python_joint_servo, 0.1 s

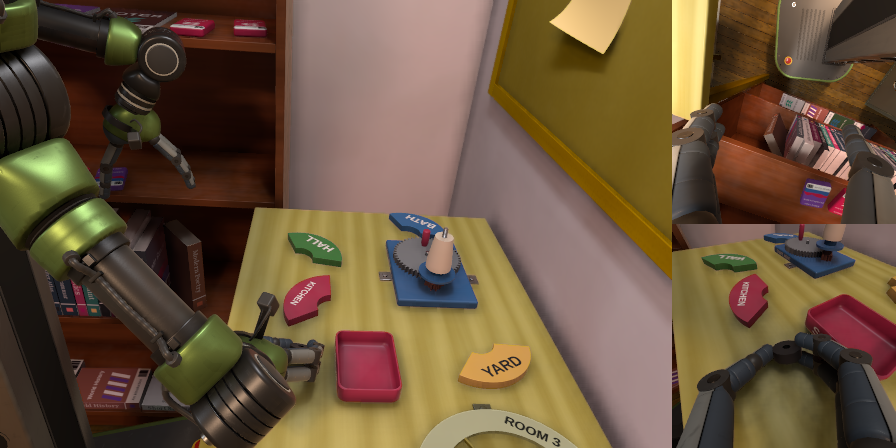R joints 39 -18 70 45 -97 -34, 299 -149 824, 64 56 -53, 71 -70 11, 21, tips 0 -18 145, 12 20 146, -12 20 146. L joints 0 -46 121 0 -109 0, 106 221 913, 10 0 -100, -100 0 -10, 126, tips 0 75 145, 12 -74 147, -12 -74 147. Torso joints 815. Camera 174 -642 1339, 28 81 -51, 96 -28 7
right.servo_j([0.683, -0.322, 1.229, 0.791, -1.695, -0.589])
right.gripper.move(0.021)
right.move_thumb(0.000, -0.018, 0.145)
right.move_index(0.012, 0.020, 0.146)
right.move_middle(-0.012, 0.020, 0.146)
left.servo_j([0.005, -0.807, 2.106, -0.002, -1.899, -0.007])
left.gripper.move(0.126)
left.move_thumb(0.000, 0.075, 0.145)
left.move_index(0.012, -0.074, 0.147)
left.move_middle(-0.012, -0.074, 0.147)
torso.move(0.815)

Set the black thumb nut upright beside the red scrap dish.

right.servo_j([0.828, -0.186, 0.903, 0.794, -1.735, -0.957])
right.gripper.move(0.006)
right.move_thumb(0.000, -0.011, 0.142)
right.move_index(0.012, 0.014, 0.144)
right.move_middle(-0.012, 0.013, 0.144)
left.servo_j([0.004, -0.807, 2.105, -0.002, -1.899, -0.005])
